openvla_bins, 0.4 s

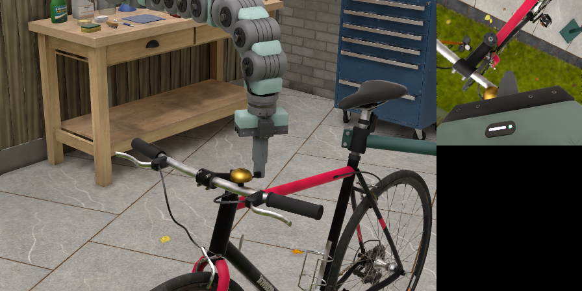R 93 59 1649, -2 92 38, 97 -7 22, 0. Base. Camera 1736, 1 -93 -36

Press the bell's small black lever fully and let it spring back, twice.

122 126 138 128 128 128 0 128 128 128
